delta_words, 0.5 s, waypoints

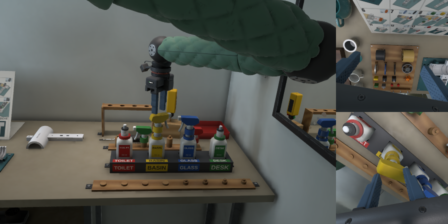R -11 346 952, 0 100 0, 52 0 85, 40. L -959 276 1049, 0 100 0, 100 0 -8, 110. Base. Camera 1383, 2 35 94, 100 -7 0

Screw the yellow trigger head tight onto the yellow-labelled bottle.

R down 26 ccw 47 L right 0 tipaway 0 B500500500
